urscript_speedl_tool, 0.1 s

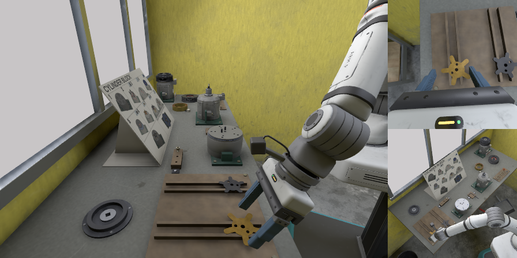R 108 329 292, -50 87 1, 1 -1 100, 79. Base. Camera 369, 0 40 92, 100 1 0

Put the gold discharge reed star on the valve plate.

speedl(in_tool([-0.002, -0.002, 0.052, 0.05, 0.00, 0.03]), a=5)
rq_move(71)
set_base([0.000, 0.000, 0.00])
